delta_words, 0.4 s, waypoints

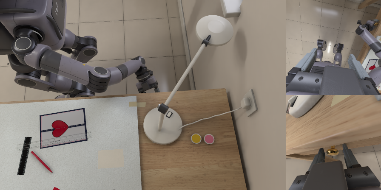R 48 1151 440, 40 52 -75, -90 39 -21, 54. L -120 722 795, 0 100 0, 6 0 -100, 94. Camera 1186, -1 92 38, 100 1 0

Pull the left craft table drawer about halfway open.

R right 1 away 2 tipaway 0 close 54 L right 0
